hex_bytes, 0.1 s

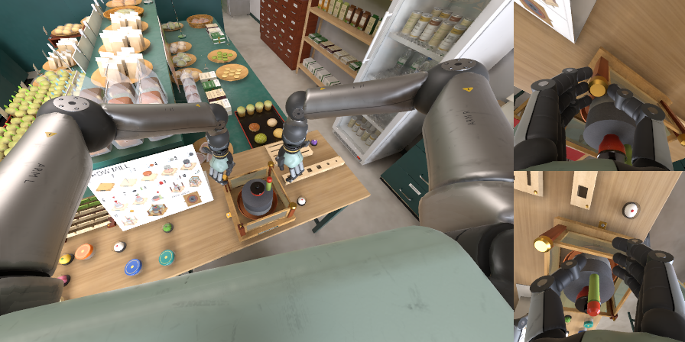R 125 599 391, 4 100 -1, 67 -3 -75, 37, tips 0 -28 145, 23 26 146, 0 27 147, -23 26 147. L -141 639 394, -5 100 -5, 62 7 78, 24, tips 0 20 143, 23 -18 145, 0 -22 147, -23 -17 145. Base. Camera 806, 0 84 55, 100 0 0

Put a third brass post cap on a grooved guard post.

800800800800800800B5E80080080080080080080080080080080080080380081A800800800EC0800800800800800800800800800800800800800800800
